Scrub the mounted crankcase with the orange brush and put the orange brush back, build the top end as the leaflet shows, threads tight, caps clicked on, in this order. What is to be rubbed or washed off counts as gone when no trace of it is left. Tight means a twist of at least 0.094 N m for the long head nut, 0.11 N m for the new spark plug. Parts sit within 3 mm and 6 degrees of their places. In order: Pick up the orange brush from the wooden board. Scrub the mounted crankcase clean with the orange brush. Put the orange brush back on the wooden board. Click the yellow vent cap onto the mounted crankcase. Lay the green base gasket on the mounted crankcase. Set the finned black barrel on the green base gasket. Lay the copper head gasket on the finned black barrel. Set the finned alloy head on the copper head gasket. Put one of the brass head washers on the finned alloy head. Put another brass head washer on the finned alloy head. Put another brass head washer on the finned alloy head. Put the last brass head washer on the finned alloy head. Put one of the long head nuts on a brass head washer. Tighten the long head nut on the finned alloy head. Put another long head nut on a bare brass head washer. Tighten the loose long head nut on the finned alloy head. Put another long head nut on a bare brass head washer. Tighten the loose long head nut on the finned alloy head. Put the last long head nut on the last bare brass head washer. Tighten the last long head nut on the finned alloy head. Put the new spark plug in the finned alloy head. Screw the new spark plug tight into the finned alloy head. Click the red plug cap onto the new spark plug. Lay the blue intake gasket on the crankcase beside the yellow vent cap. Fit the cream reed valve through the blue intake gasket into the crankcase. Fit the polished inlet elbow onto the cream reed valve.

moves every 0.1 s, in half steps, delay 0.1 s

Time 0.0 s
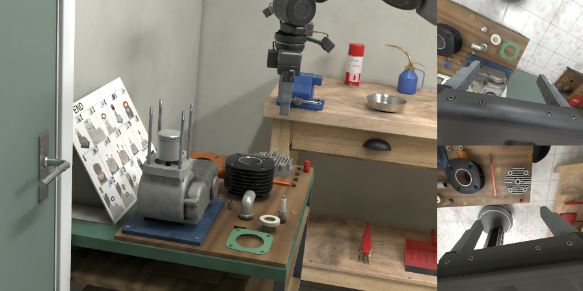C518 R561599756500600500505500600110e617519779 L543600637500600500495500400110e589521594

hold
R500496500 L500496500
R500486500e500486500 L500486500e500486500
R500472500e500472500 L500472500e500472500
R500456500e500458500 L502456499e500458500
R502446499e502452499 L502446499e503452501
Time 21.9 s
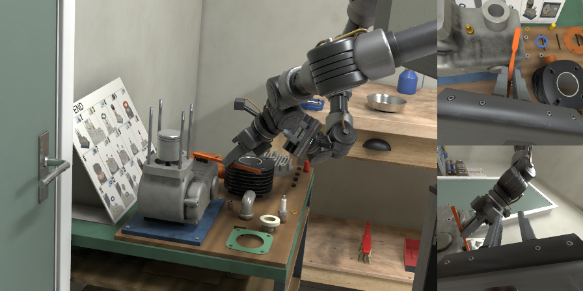C518 R554625692453452426547415525030e597603779 L518649679443576532550500587011e564569597

L535502491
L509502496
R500500500 L482502504
L465502509
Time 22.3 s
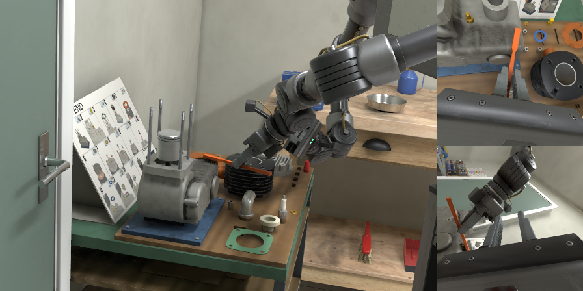C518 R555625692453452426547415525030e597603778 L523649678443576532550500587011e564570595

L464502507
L487502500
L515502494
L535502491
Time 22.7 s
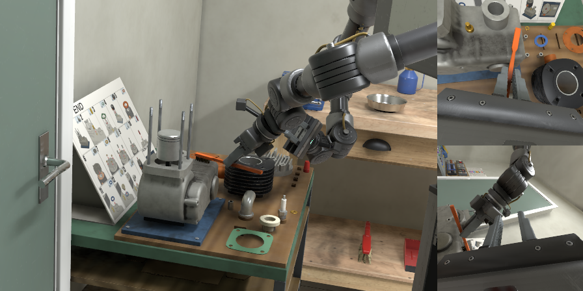C518 R555625692453452426547415525030e597603778 L518649679444576532550500587011e564569597

L537502490
L523502483499494498500
L503502473499488498500
L485502454499478498500
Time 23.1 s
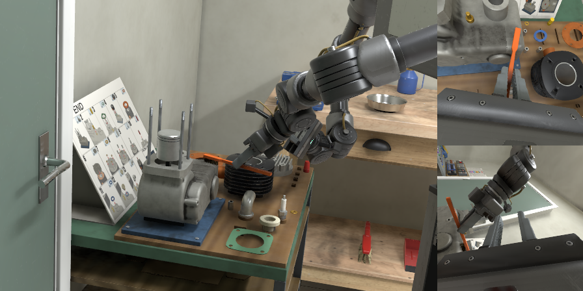C518 R555624692453452426547415525030e597603778 L524649677443576531548500588011e565571593

L477502438499472498500
L475502428499466498500
L473502429499466498500
L478502440499474498500
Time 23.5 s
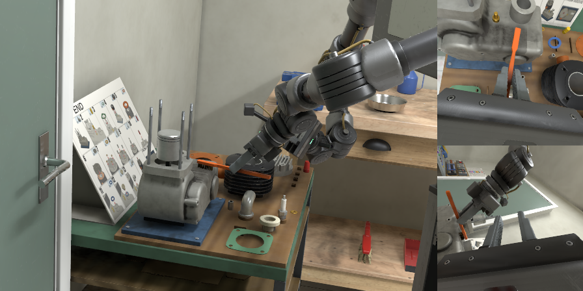C518 R555625692453452426547415525030e597603778 L520649665438576520531499595011e566573588

L482502458497484499500
L492502490499496498500
L501502521500506500500
L511502552500520500500
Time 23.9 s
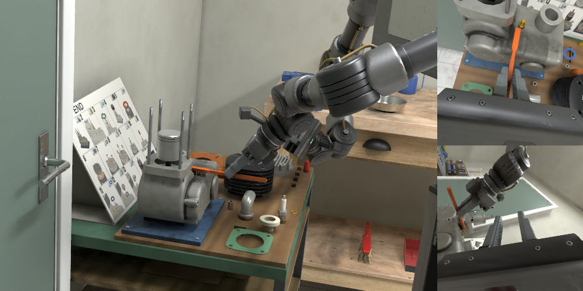C518 R555625692453452426547415525030e597603778 L517649659437576515522500597011e566573586

L515502574499532498500
L516502584499538498500
L514502582499538498500
L512502566499532498500
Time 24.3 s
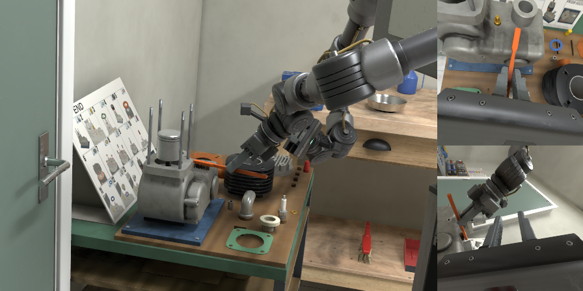C518 R555624692453452426547415525030e597603778 L519649671440576525538500592011e565571592

L506502545499522498500
L502502512500506500500
L497502482502492499500
L494502449499478498500
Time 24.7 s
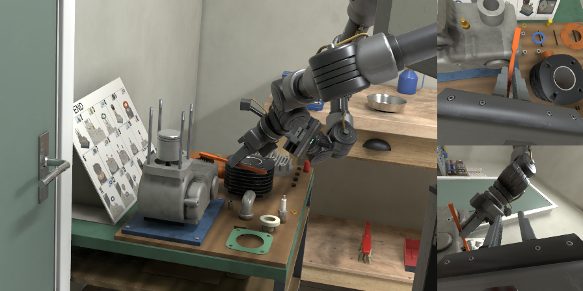C518 R555625692453452426547415525030e597603778 L520649680444576533551500586011e564570596

L489502425499468498500
L485502414499462498500
L484502416499462498500
L486502433499470498500
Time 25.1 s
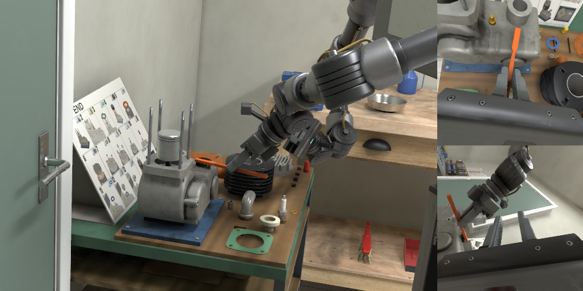C518 R555625692453452426547415525030e597603778 L519649669439576524536499593011e565572590

L491502452497482499500
L496502484497494499500
L504502516499504498500
L510502550500518500500
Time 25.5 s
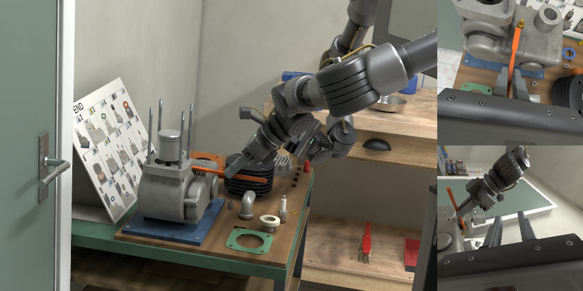C518 R555625692453452426547415525030e597603778 L517649660437576515523500597011e566573587

L514502572500530500500
L514502582499538498500
L514502582499538498500
L512502566501532497500
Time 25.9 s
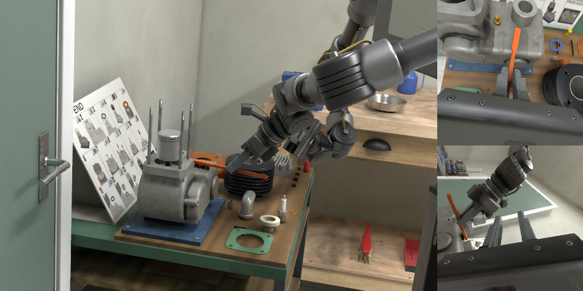C518 R555624692453452426547415525030e597603778 L519649671440576525538500592011e565571592

L508502544501520497500
L502502510499506498500
L495502481500492500500
L488502451500478500500
